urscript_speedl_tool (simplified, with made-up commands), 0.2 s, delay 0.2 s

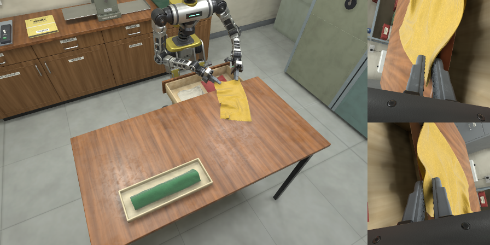R 248 1034 1235, 82 32 -48, 16 -93 -34, 12. L 368 1024 1263, -11 33 -94, -16 93 34, 12. Base. Camera 1845, 0 76 65, 100 -1 0

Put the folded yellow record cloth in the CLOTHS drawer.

right: speedl(in_tool([0.000, -0.011, -0.003, 0.00, 0.00, 0.00]), a=5)
right: rq_move(252)
left: speedl(in_tool([-0.003, 0.012, 0.001, 0.00, 0.00, 0.00]), a=5)
left: rq_move(254)
set_base([0.000, 0.000, 0.00])
